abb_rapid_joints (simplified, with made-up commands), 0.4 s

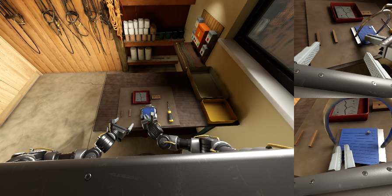R joints 18 14 -83 84 40 -39 -146, 471 -6 54, 77 28 -57, 32 -95 -3, 8. L joints 16 40 -89 115 47 -40 -153, 399 144 119, 75 -33 -57, -40 -91 0, 110. Torso joints 934. Base. Head -2 55. Camera 122 -3 818, 57 -2 -82, -4 -100 0
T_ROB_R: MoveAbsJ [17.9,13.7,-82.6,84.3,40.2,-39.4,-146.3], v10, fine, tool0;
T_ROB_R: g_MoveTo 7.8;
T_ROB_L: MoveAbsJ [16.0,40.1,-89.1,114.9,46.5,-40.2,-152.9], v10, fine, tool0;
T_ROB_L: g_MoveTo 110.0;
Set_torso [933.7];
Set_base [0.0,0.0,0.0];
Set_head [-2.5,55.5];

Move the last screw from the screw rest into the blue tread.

T_ROB_R: MoveAbsJ [17.8,13.4,-82.5,82.8,39.7,-38.4,-145.5], v20, fine, tool0;
T_ROB_R: g_MoveTo 0.0;
